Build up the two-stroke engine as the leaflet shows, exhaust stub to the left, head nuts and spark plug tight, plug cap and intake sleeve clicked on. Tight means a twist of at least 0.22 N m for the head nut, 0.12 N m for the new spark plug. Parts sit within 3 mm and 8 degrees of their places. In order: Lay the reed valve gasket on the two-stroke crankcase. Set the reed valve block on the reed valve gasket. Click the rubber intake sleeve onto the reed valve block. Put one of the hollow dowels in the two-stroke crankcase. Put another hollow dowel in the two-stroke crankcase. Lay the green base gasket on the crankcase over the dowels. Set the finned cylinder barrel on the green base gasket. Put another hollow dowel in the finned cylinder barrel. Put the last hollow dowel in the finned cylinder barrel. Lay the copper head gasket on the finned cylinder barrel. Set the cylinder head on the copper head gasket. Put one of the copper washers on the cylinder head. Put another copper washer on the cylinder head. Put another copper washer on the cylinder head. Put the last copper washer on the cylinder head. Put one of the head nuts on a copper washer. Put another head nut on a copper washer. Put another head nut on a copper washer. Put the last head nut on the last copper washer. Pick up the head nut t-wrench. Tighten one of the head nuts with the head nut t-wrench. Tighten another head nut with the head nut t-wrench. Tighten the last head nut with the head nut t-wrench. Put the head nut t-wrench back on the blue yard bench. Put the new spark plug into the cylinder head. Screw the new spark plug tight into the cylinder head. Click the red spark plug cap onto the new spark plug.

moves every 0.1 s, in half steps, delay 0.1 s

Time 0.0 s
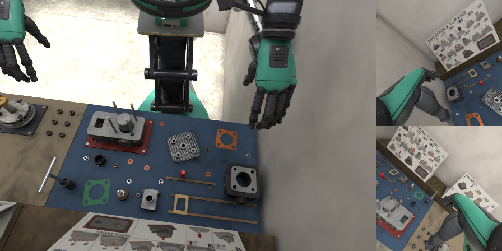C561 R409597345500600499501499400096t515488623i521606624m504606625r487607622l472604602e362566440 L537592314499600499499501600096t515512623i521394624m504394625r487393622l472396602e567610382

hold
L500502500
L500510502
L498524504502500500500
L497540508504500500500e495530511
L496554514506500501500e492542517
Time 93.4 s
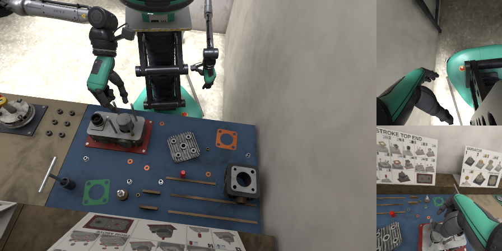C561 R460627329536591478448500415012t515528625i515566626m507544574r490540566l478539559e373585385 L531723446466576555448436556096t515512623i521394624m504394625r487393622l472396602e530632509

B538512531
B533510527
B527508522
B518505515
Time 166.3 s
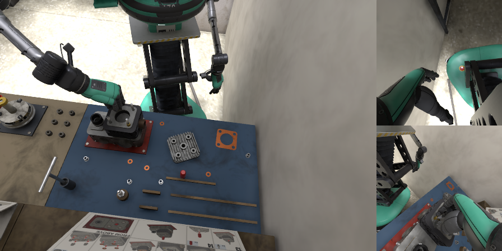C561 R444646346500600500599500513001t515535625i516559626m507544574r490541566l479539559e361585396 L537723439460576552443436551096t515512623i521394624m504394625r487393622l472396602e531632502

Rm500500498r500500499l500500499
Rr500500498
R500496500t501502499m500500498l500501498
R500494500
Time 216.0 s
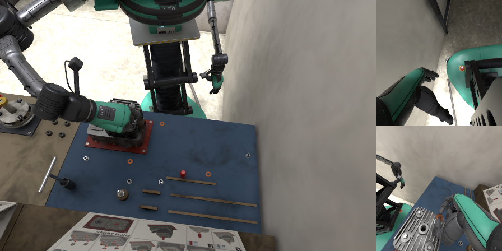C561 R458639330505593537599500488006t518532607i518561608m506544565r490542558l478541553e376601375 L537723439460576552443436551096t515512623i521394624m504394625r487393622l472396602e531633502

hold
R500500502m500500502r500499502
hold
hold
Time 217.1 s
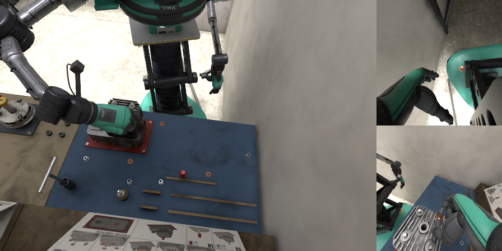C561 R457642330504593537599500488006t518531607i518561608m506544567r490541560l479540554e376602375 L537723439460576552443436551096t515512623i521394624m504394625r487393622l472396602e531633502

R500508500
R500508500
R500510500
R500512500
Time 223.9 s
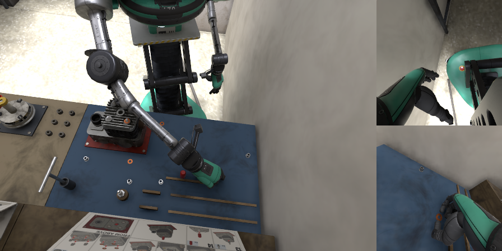C561 R527687298502600505593500463012t517528606i517566607m506544574r490540566l479539559e445618359 L537723439460576552443436551096t515512623i521394624m504394625r487393622l472396602e531633502

Ri500496500
Ri500496500
R500504500i500496500
Rt500503500i500496500
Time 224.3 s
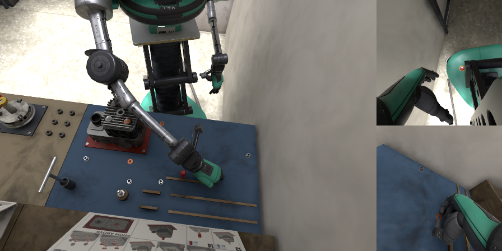C561 R527687298502600505593500462006t517531606i518561607m506544574r490540566l479539559e445618359 L537723439460576552443436551096t515512623i521394624m504394625r487393622l472396602e531633502

Rt500499500i500499500
Rt500502499i500498499m500500499r500500498l500500499
Rt500503498i500497498m500500497r500500497l500500497
Rt500504499
Rm500500497r500500497l501500497
Rm500500497r500500497
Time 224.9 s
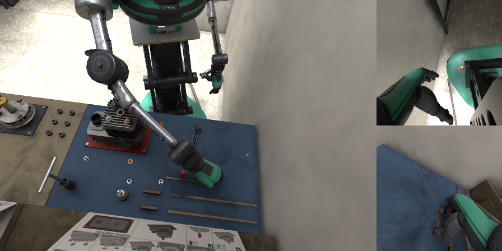C561 R527687298502600505593500463006t518532606i518561607m506544571r491540563l479539556e445618359 L537723439460576552443436551096t515512623i521394624m504394625r487393622l472396602e531633502

Rm500500497l501501498
Rm500500497r499500497l500501498
R500500500
R500502500m500500497r500501498l500501498
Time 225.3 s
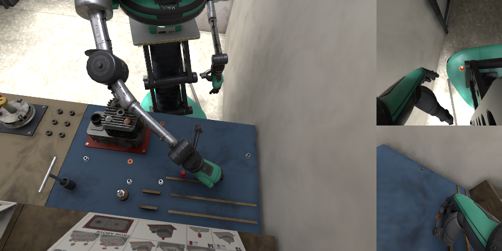C561 R527687298502600505593500463006t517532606i518561607m506544567r490540559l479540554e444618359 L537723439460576552443436551096t515512623i521394624m504394625r487393622l472396602e531633502

hold
R500500502
R500496502i501496499m500501499r499501499
R500484500
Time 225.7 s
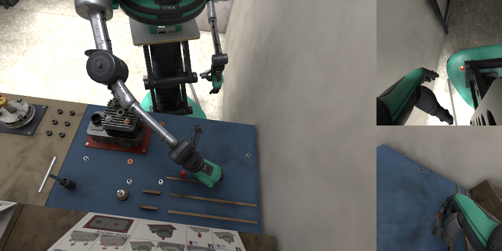C561 R527687299502600505593500462006t517532606i518561607m506544565r490541558l479541552e444618359 L537723439460576552443436551096t515512623i521394624m504394625r487393622l472396602e531633502

R500466500500498500500
R498440500500496500500
R496418501500492500500
R485400506500490500500
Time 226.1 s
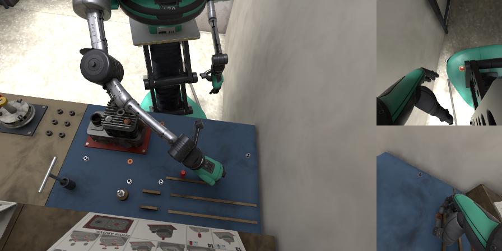C561 R527676299502600505594500465006t517532607i518561608m506545564r490542558l479541552e439615356 L537723439460576552443436551096t515512623i521394624m504394625r487393622l472396602e531633502

R472396517500488500500
R448406530500486500500e419470486
R426426543502484500500
R406446555502484500500
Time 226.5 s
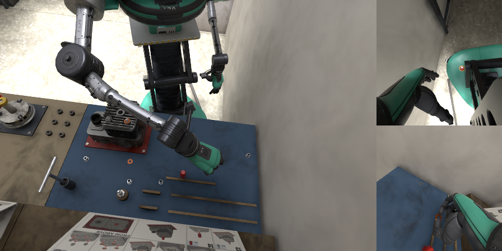C561 R517656304501600504597500475006t517532607i518561608m506545564r490542558l479541552e423609354 L537723439460576552443436551096t515512623i521394624m504394625r487393622l472396602e531633502

R396460561504484500500
R389466565504484500500
R389468565504482500500
R389468565502482500500
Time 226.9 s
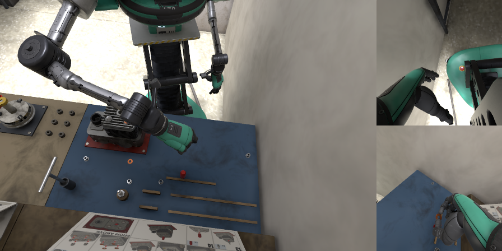C561 R494648317501600504599500486006t517532607i518561608m506545564r490542558l479541552e399608360 L537723439460576552443436551096t515512623i521394624m504394625r487393622l472396602e531633502

R389468565502482500500e399470554
R389468565504482502500
R389468565504482502500
R389468563504482500500
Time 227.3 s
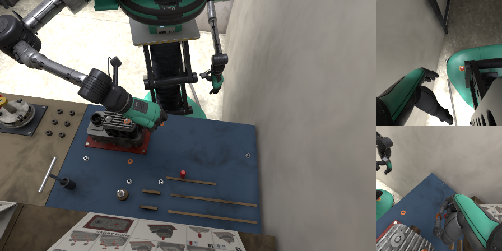C561 R471641331500600504600500498006t517532607i518561608m506545564r490542558l479541552e378601373 L537723439460576552443436551096t515512623i521394624m504394625r487393622l472396602e531633502

R392470561504484500500
R404472555502486500500
R420478546502488500500
R441494535504490500500
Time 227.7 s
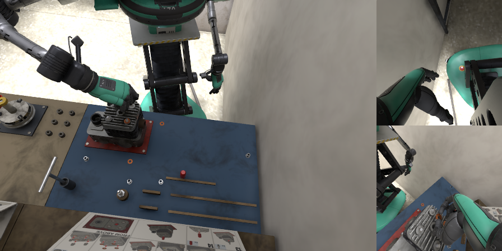C561 R450635343500600504600500509006t517532607i518561608m506545564r490542558l479541552e364590390 L537723439460576552443436551096t515512623i521394624m504394625r487393622l472396602e531633502

R459508523504492500500
R478522511502494500500
R491526505502496500500
R498518500
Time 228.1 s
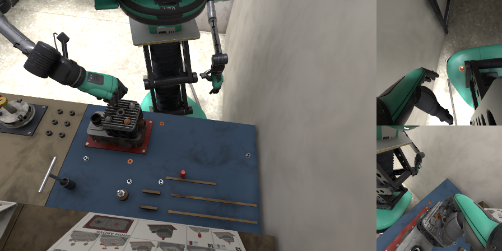C561 R444639346499600505599500513006t517532607i518561608m506545564r490542558l479541552e362588395 L537723439460576552443436551096t515512623i521394624m504394625r487393622l472396602e531633502

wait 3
R500500500
hold
hold
R500502500
R500506500
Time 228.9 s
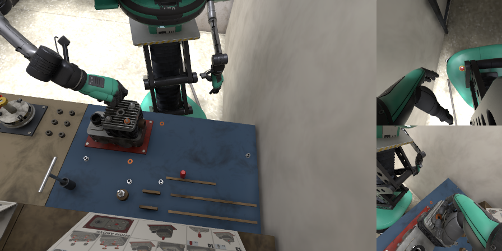C561 R444640346499600506599500513006t517532607i518561608m506545564r490542558l479541552e362588395 L537723439460576552443436551096t515512623i521394624m504394625r487393622l472396602e531633502

R498510498
R498510498
R498510498
R500510500
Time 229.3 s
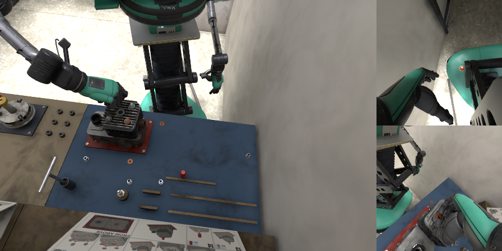C561 R444642345499600506599500513006t517532607i518561608m506545564r490542558l479541552e362588394 L537723439460576552443436551096t515512623i521394624m504394625r487393622l472396602e531633502

R500510500
R500510500
R500510500
R500510500t501504498i500496498r500501499
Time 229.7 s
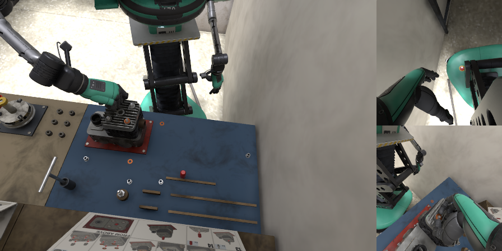C561 R444644345499600506599500513006t517532607i518561608m506545564r490542558l479541552e362589394 L537723439460576552443436551096t515512623i521394624m504394625r487393622l472396602e531633502

hold
hold
hold
Rt500502499i500497499
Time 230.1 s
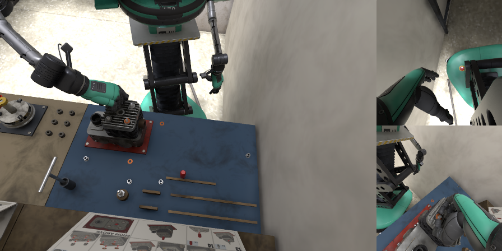C561 R444645345499600505599500513006t518532606i518561608m506545564r490542557l479541552e362589394 L537723439460576552443436551096t515512623i521394624m504394625r487393622l472396602e531633502

Rt500501500i500499500
Rt500499500i500501500
Rt500498500i500502500
Rt500497500i500503500
Rt500496501i500503500
Rt500497500i499504500
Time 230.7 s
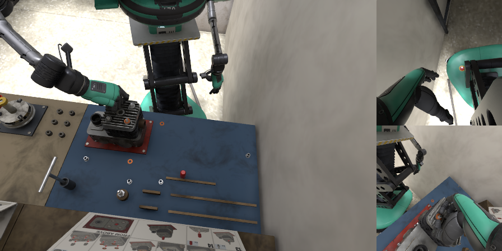C561 R444645345499600506599500513010t518529606i518563607m506545564r490542557l479541552e362589394 L537723439460576552443436551096t515512623i521394624m504394625r487393622l472396602e531633502

hold
hold
hold
R500498500
R500484500
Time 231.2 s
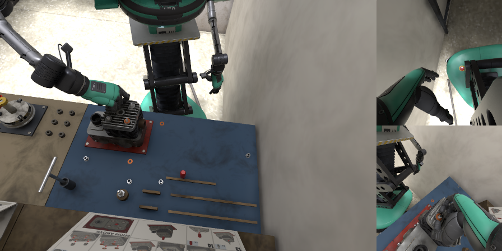C561 R444645345499600506599500513013t518527606i517566607m506545564r490542557l479541552e362589394 L537723439460576552443436551096t515512623i521394624m504394625r487393622l472396602e531633502

R500466500m500500501r500500501l500500501
R500448500m500499505r500499504l500499504
R502440500t499500500m500500506l500499503
R502446500m500500506r500500504l500500503
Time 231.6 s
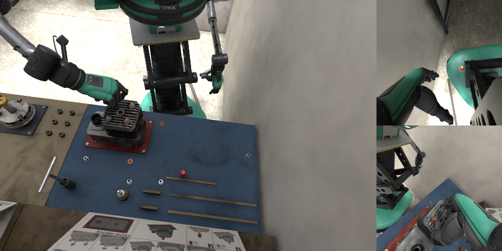C561 R444635345499600505599500513013t518527606i517566607m506544569r490541561l478540555e362587395 L537723439460576552443436551096t515512623i521394624m504394625r487393622l472396602e531633502

R500462500m500500505r500501503l500500502
R500480500r500500502
Rr500500502l500500502
Rm500500501
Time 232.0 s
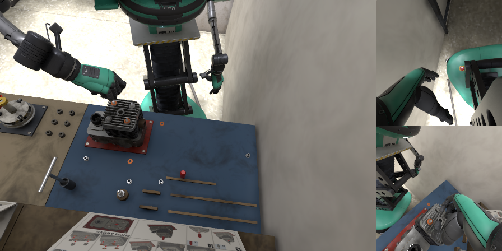C561 R444630345499600505599500513013t517528606i517566607m506544573r490542564l478540558e362587394 L537723439460576552443436551096t515512623i521394624m504394625r487393622l472396602e531633502

Rl500500501
Rr500499501 B499500499
Rl501499501 B494498489
Rr500499501 B485496471
Rr500499501 B477494455
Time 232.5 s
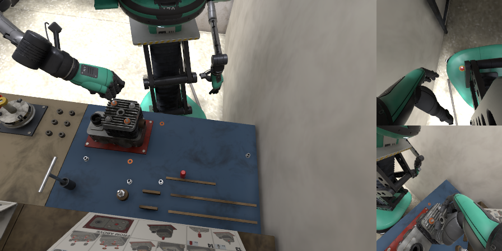C561 R440631349499600506600500509013t517528606i517566607m506544574r490541565l479540559e359587402 L536723439462576553445435553096t515512623i521394624m504394625r487393622l472396602e531633503

R493496509498500500500 B473493448
B475493452
B482495464
B491497482
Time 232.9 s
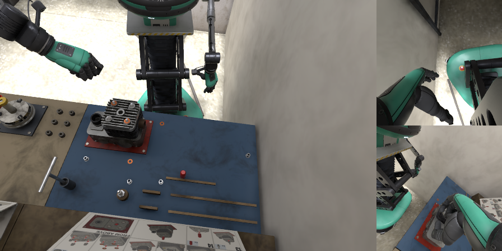C561 R421630366500600505600500496013t517528606i517566607m506544574r490540566l479539559e349587428 L529723442470576557452436560096t515512623i521394624m504394625r487393622l472396602e534633505

hold
hold
R500500498
hold
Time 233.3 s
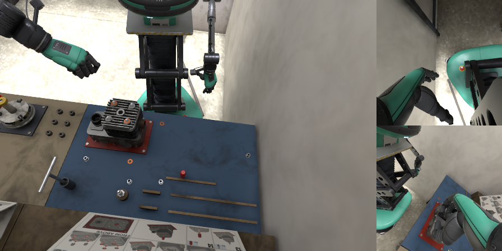C561 R421631366500600506600500495013t517528606i517566607m506544574r490540566l479539559e349587429 L529723441470576558453436560096t515512623i521394624m504394625r487393622l472396602e534633505

hold
hold
hold
R500482498
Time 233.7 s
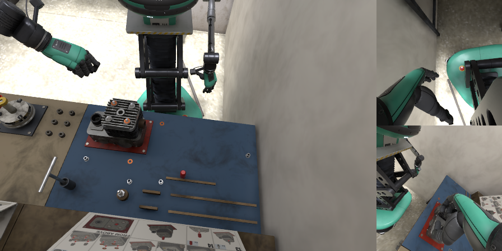C561 R421630366500600505600500495013t517528606i517566607m506544574r490540566l479539559e349587429 L529723442470576558453436560096t515512623i521394624m504394625r487393622l472396602e534633505

R502466500500504500500
R510464499500512500500
R521478497500522500500
R531494492500534500500
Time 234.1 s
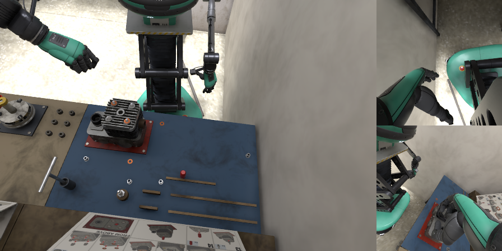C561 R423624366500600505599500487013t517528606i517566607m506544574r490540566l479539559e349586429 L529723442470576558453436560096t515512623i521394624m504394625r487393622l472396602e534633505

R540508489500546500500
R550516488500558500500
R556520487500566500500
R558520487498568500500
